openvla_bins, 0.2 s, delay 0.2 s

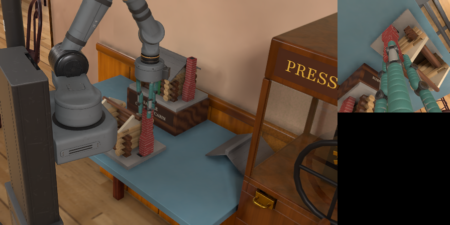R -78 -6 1566, -7 86 50, -69 32 -65, 34. Base. Camera 997, 7 -86 -50

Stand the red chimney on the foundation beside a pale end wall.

127 128 129 128 128 128 47 128 128 128
